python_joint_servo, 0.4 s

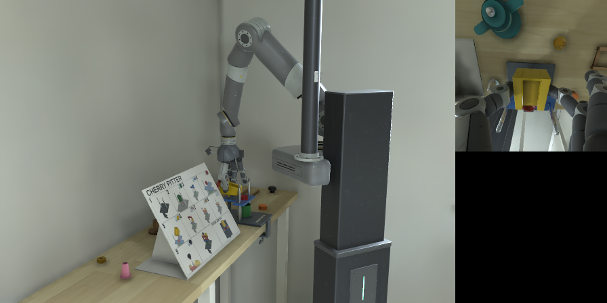R joints -52 38 -32 122 29 36 31, 460 185 138, -2 0 -100, 66 -75 -1, 50, tips 0 -38 175, 30 100 175, 0 35 177, -30 103 173. Torso joints 927. Base. Camera -1246 993 654, 89 -42 -19, -43 -90 0
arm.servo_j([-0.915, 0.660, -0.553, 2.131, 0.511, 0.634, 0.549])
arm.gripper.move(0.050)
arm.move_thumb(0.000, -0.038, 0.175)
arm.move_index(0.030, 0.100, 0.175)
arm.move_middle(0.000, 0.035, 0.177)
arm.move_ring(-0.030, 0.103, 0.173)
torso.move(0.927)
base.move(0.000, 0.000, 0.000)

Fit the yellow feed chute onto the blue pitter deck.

arm.servo_j([-0.892, 0.675, -0.522, 2.136, 0.556, 0.594, 0.536])
arm.gripper.move(0.035)
arm.move_thumb(0.000, -0.020, 0.171)
arm.move_index(0.030, 0.099, 0.175)
arm.move_middle(0.000, 0.009, 0.169)
arm.move_ring(-0.030, 0.108, 0.170)
